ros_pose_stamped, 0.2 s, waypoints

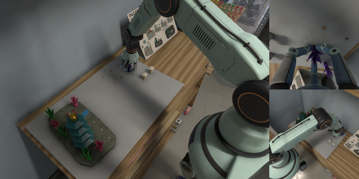R 599 -188 787, 16 -2 -99, 98 -11 16, 12, tips 0 -13 147, 12 7 146, -13 8 147. Base. Camera 77 422 1516, 41 -52 -75, -79 -61 0
pose: {position: {x: 0.5991, y: -0.1882, z: 0.7869}, orientation: {x: 0.743, y: 0.665, z: 0.053, w: 0.059}}
gripper: {position: 0.0121}
thumb: {thumb_x: 0.0000, thumb_y: -0.0127, thumb_z: 0.1466}
index: {index_x: 0.0121, index_y: 0.0068, index_z: 0.1461}
middle: {middle_x: -0.0134, middle_y: 0.0078, middle_z: 0.1467}
base: {forward: 0.0000, left: 0.0000, turn_left: 0.000}

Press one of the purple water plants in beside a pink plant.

pose: {position: {x: 0.5998, y: -0.1889, z: 0.7969}, orientation: {x: 0.740, y: 0.668, z: 0.053, w: 0.059}}
gripper: {position: 0.0002}
thumb: {thumb_x: 0.0000, thumb_y: -0.0030, thumb_z: 0.1416}
index: {index_x: 0.0009, index_y: 0.0003, index_z: 0.1396}
middle: {middle_x: -0.0004, middle_y: 0.0004, middle_z: 0.1395}
base: {forward: 0.0001, left: 0.0002, turn_left: 0.000}
